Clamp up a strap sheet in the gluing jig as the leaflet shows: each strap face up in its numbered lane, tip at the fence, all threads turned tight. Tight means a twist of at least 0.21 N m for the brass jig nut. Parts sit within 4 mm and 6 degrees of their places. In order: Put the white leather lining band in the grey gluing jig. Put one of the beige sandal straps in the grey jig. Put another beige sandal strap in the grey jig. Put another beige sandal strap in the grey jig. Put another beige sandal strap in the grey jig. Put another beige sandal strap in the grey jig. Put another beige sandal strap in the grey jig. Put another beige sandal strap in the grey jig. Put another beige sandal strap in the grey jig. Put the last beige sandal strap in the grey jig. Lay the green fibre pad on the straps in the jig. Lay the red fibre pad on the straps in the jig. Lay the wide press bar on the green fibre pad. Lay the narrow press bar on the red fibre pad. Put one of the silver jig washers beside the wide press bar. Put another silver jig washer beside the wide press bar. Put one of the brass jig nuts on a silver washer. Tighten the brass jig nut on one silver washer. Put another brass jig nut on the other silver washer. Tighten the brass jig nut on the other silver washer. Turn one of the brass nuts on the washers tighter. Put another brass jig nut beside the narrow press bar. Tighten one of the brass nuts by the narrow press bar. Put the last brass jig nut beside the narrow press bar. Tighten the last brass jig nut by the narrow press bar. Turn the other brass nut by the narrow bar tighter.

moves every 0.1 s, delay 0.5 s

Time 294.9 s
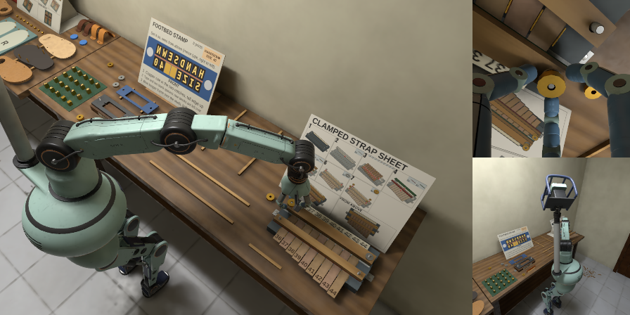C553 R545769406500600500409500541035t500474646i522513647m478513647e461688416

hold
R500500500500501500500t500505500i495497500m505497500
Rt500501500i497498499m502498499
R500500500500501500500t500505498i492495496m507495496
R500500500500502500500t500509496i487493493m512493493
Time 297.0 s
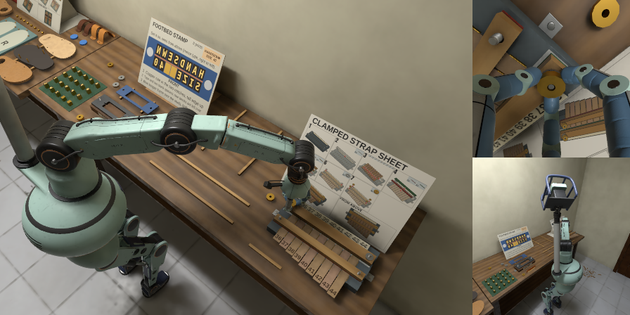C553 R545769406500600500563500578023t500480646i517510646m484510646e461689416

R500499500500555499500
R500499500501555500500
R500499500501554500500
R500499501500554500500
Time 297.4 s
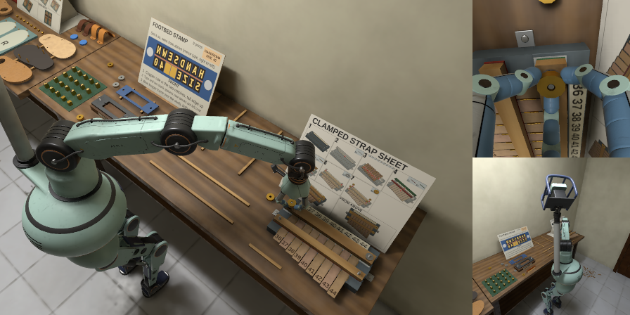C553 R545769406499600500600501507023t500480646i517510646m483510646e461689416

R500499501500555499500
R500499500501554499500
R500499500501555500500
R501499500500555500500
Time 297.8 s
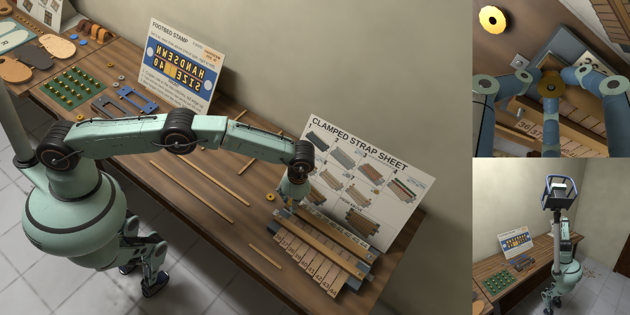C553 R545769406500600500572501431023t500480646i517510646m483510646e461689416

R501499501500555500500
R500499501500554499500
R500499500500554499500t500513494i483489490
R500499500501555500500
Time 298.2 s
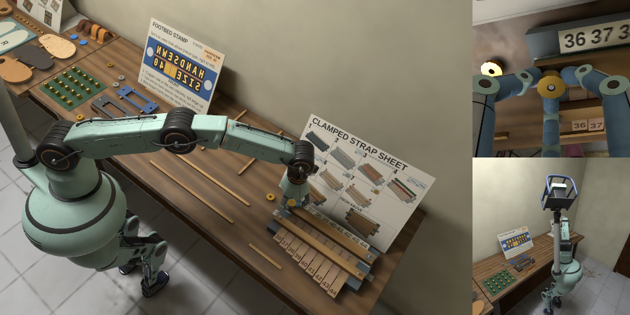C553 R545769406500600501498501400023t500480646i517510646m483510646e461689416

R501499500501551500500
R501499500500531500500
R500499500500511500500
hold
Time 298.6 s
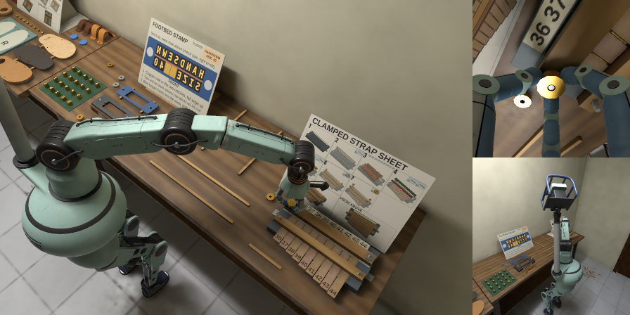C553 R545769406500600500425500434023t500480646i517510646m483510646e460688416

hold
Rt500510495i486493493m513492493
Rt500503499i495497498m504497498
Rt500499500i501500500m499500500
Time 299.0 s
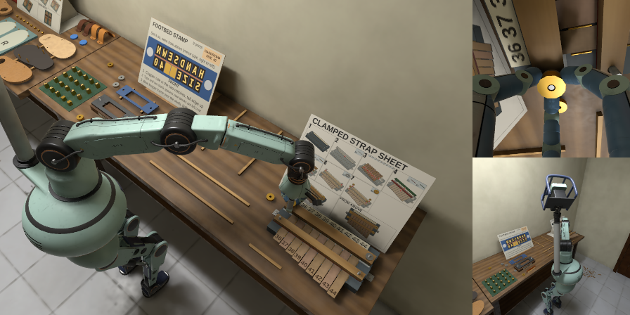C553 R545769406500600500401500487023t500480646i517509646m483510646e461689416

Rt500497500i503501500m497502500
Rt500495500i504502500m496502500
Rt500493500i506503500m494503500
Rt500495500i504503500
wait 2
Rt500500501
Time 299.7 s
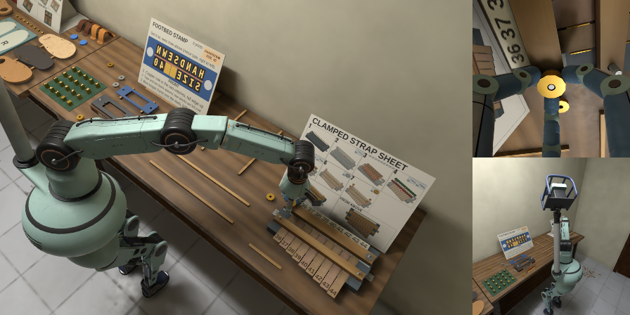C553 R545769406500600500401500487028t500478646i520511647m481512646e461689416

hold
hold
hold
R500496500
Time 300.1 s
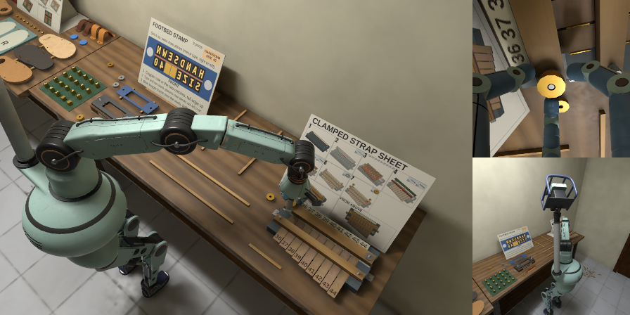C553 R545769406500600500401500487040t500472647i524514646m476514646e461689416

R500492500
R500490500
R500489500
R500482500
R500476500
R500477500
R500482500
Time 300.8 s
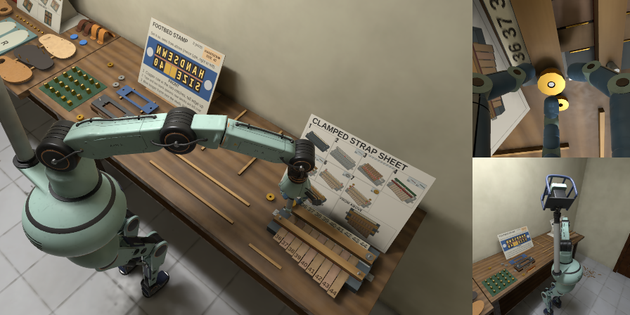C553 R545767406500600500401500487040t500472647i524514646m476514646e460687416

R500490500
hold
R499500500
hold
